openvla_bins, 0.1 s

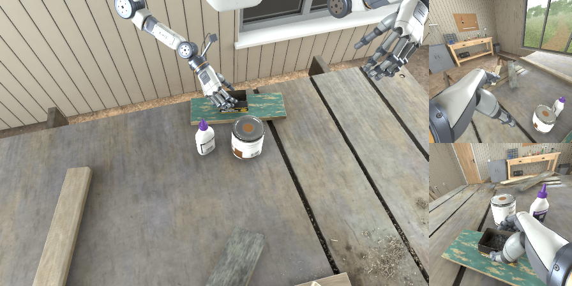R 65 -172 1006, 74 40 55, 3 79 -61, 57, tips 14 8 124, 21 78 125, 4 83 125, -13 83 122, -28 82 109. L 340 -198 630, -56 54 63, 16 -68 72, 96, tips 15 12 123, 21 -106 124, 4 -106 125, -13 -107 122, -28 -104 102. Camera 1572, -5 -53 -84

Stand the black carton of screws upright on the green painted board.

128 128 129 128 128 128 113 128 128 128 128 128 128 128 128 128 128 128 128 128 128 128 128 128 128 128 128 128 255 128 128 128 128 128 128 128 128 128 128 128 128 128 128 128
